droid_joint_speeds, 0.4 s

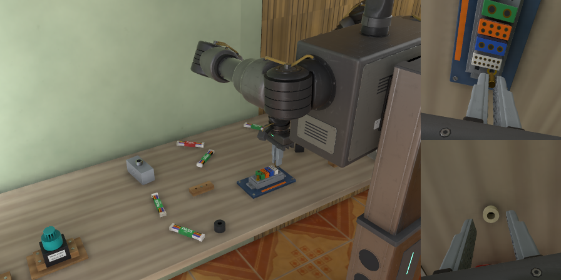R joints 90 37 -124 98 -57 -5 -113, 498 -303 48, 0 0 -100, 99 -11 0, 38. L joints 86 -5 -115 117 -70 -15 114, 322 18 69, -1 0 -100, 99 -11 -1, 8. Torso joints 774. Base. Camera -515 884 858, 70 -50 -51, -59 -81 -3

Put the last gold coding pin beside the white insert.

[0.00, 0.00, 0.00, 0.00, 0.00, 0.00, 0.00, 0.66, -0.01, 0.01, -0.01, -0.01, 0.00, 0.00, -0.02, 1.00, 0.000, 0.000, 0.000, 0.000]
